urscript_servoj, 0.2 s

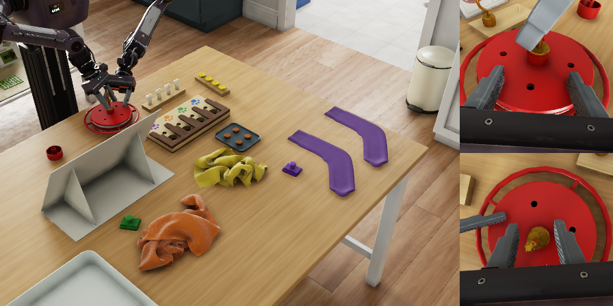R joints 102 38 -123 121 -47 -27 -31, 460 -86 894, 43 18 -89, 29 -95 -5, 40. L joints 51 46 -105 110 16 -10 -128, 430 -46 857, 47 -80 -37, -86 -51 0, 72. Torso joints 740. Base. Camera 1961 -1112 2112, -50 58 -64, 76 65 0
servoj([1.7754, 0.6554, -2.1421, 2.1096, -0.8143, -0.4747, -0.5490]) # right
rq_move(163) # right
servoj([0.8948, 0.8013, -1.8361, 1.9115, 0.2742, -0.1679, -2.2335]) # left
rq_move(88) # left
set_torso([0.740])
set_base([0.000, 0.000, 0.0000])

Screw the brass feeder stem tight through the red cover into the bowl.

servoj([1.7750, 0.7232, -2.1960, 2.1495, -0.6635, -0.5393, -0.7932]) # right
servoj([0.8957, 0.7947, -1.8428, 1.8984, 0.2482, -0.1882, -2.2274]) # left
